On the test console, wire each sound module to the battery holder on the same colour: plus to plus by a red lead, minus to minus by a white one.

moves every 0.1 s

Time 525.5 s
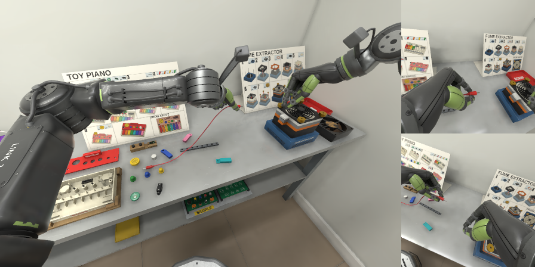C542 R568562346463592487467500595000t514541624i517552625m507544568r490541560l479540555e623548265 L528567354567571522531499405000t515465624i516445626m507455563r490457556l478458551e427544313 E506542

R534498459500508498500 L469456488501502498500
R533498461500508498500t501503499 L467457488501502498500e470483485
R522498473500505499500 L466458487501502498500e469484483
R508499489500502500500 L465459486501503498500t502489496i502512495e469488482
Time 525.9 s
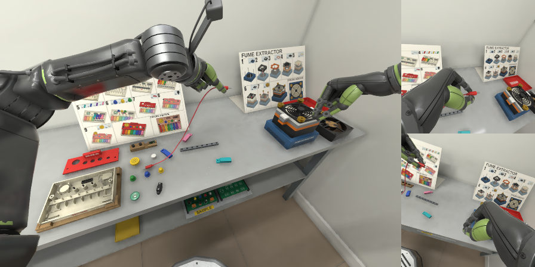C542 R581562331463593492478499598000t514541624i517552626m507544568r490541561l479540555e631550248 L515549349570568521529500404000t514465624i516445626m507455563r490457556l478458551e414537307 E506542

L464460487500503498500t502488496i502513495e471489481
R498500501 L464461487500503498500i502512495
L465460486500503498500t502490497i502510496
L465459485501503498500t502493498i501507498
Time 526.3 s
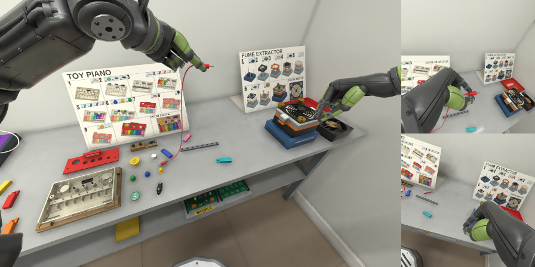C542 R582562331463593492478500598000t514541624i517552626m507544568r490541561l479540555e631550248 L500532344573566519525500403001t514465624i516445625m507455563r490457556l478458551e402533298 E506542

L463460485501503498500
L463461486500503499500m500500501
L462463488500504499500i501509497r500500501l501500501
L462465489500505499500
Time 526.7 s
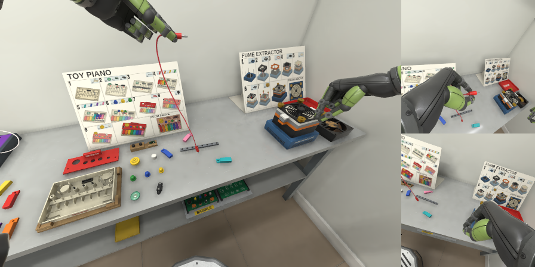C542 R582562331463593492478500598000t514541624i517552626m507544568r490541561l479540555e631550248 L485515339575565516521500402001t515465624i516444626m507455563r490457556l478458551e394531291 E506542

Ri501497499 L461467490500505499500e485497483
L460469491501506500500
L459472491501506500500
L460475491500506500500
